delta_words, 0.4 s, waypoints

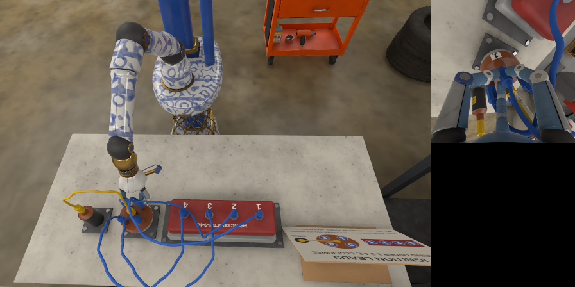R -297 866 298, 1 94 -33, -4 -33 -94, 18, tips 0 -15 143, 17 3 144, -17 5 144. Base. Camera 1014, -3 85 52, 100 3 0

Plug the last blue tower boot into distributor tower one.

R right 1 up 14 away 17 tipaway 0 open 56t500476503i523521502m475521502 B500500500
